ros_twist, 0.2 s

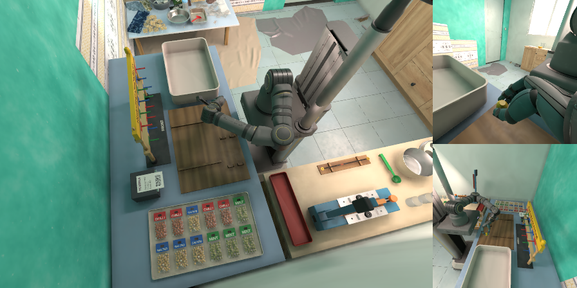R 318 -92 113, 17 -62 -77, -94 -33 7, 14, tips 13 24 104, 17 50 105, 3 51 105. Base. Camera 492 569 1001, -13 -42 -90, -97 23 3

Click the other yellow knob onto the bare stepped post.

twist: {linear: {x: 0.162, y: 0.101, z: 0.128}, angular: {x: 0.00, y: 0.02, z: 0.85}}
gripper: {position: 0.001}
thumb: {thumb_x: 0.000, thumb_y: 0.000, thumb_z: 0.000}
index: {index_x: 0.000, index_y: 0.000, index_z: 0.000}
middle: {middle_x: 0.000, middle_y: 0.000, middle_z: 0.000}
cmd_vel: {linear: {x: 0.000, y: 0.000}, angular: {z: 0.00}}
